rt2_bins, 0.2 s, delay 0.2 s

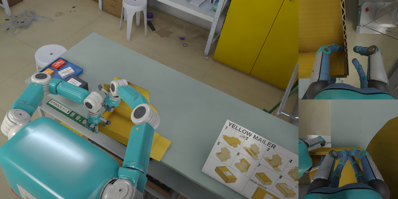R 482 141 884, -1 32 -95, 74 -64 -22, 1, tips 0 -9 123, 10 0 123, 0 6 122, -8 0 123. L 371 139 825, 1 -2 -100, -69 -72 1, 41, tips 0 26 122, 27 0 122, 0 -29 122, -23 0 121. Base. Camera -315 -502 2072, 61 31 -73, 53 -84 9

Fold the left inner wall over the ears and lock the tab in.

0 128 128 128 128 128 128 226 128 128 128 127 128 128 128 129 129 127 128 129 128 128 128 128 128 128 156 128 128 128 129 128 128 128 128 128 128 128 128 128 128 128
